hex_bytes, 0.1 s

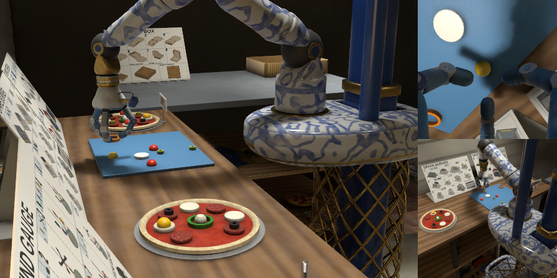R -270 392 1385, 1 100 0, -91 1 -42, 38, tips 0 -27 132, 24 14 133, -23 14 133. Base. Camera 459, 0 27 96, 100 1 0

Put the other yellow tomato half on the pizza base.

7D27FE81D800800800BC1800800800800800800800800800800800800
